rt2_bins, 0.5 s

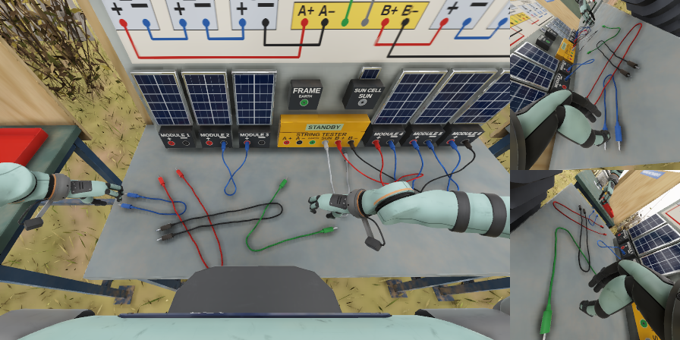R 308 -186 89, 14 -3 -99, 45 89 4, 26, tips 13 20 105, 18 58 106, 3 59 106. L 345 415 89, 13 5 -99, -42 91 -1, 26, tips 13 -20 105, 18 -59 106, 3 -59 105. Base. Head 0 54. Camera 71 0 631, 57 0 -82, 0 -100 0

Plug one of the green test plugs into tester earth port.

0 193 172 133 127 122 112 173 128 128 128 128 128 128 128 128 128 128 128 128 128 128 128 173 128 128 128 128 128 128 128 128 128 128 128 128 128 128
